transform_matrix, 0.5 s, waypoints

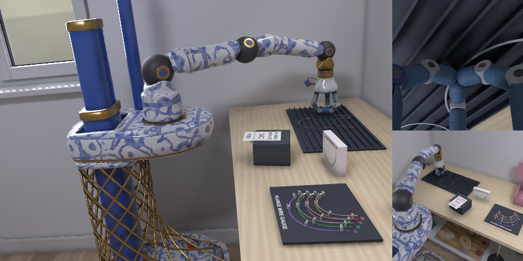R 682 241 15, 4 0 -100, 99 16 4, 1, tips 0 -10 132, 7 4 133, -6 4 133. Base. Camera 308 -1174 480, -11 94 -33, 99 8 -10
matrix: -0.158 0.987 0.039 0.682 0.987 0.158 0.002 0.241 -0.004 0.039 -0.999 0.015; gripper: 0.001; thumb: 0.000 -0.010 0.132; index: 0.007 0.004 0.133; middle: -0.006 0.004 0.133
base: 0.000 0.000 0.000

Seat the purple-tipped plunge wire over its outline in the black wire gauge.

matrix: -0.158 0.987 0.039 0.683 0.987 0.158 0.002 0.242 -0.004 0.039 -0.999 0.030; gripper: 0.000; thumb: 0.000 -0.008 0.132; index: 0.005 0.003 0.131; middle: -0.003 0.002 0.131
